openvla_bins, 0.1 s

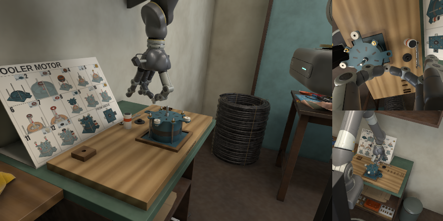R -45 -44 782, -6 94 34, -74 -27 62, 11, tips 0 -20 158, 30 104 173, 0 14 160, -30 104 173. Camera 379, 6 -94 -34

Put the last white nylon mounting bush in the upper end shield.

125 131 126 127 128 128 0 128 128 128 128 128 128 128 128 128 128 128 128
